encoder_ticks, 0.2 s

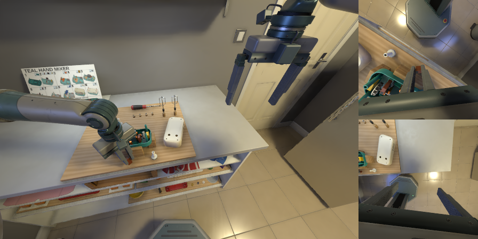R joints 126 47 -92 118 -57 100 -107, 452 -225 1193, 0 0 -100, 0 -100 0, 128. L joints 99 52 -103 142 89 -82 -37, 397 222 924, 0 0 -100, -80 60 0, 19. Torso joints 677. Base. Camera 138 0 1407, 73 0 -69, 0 -100 0
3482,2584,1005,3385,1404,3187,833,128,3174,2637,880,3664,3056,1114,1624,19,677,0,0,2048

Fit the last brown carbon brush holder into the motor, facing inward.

3482,2584,1005,3387,1404,3186,833,128,3229,2643,901,3663,3128,1099,1610,0,678,0,0,2048
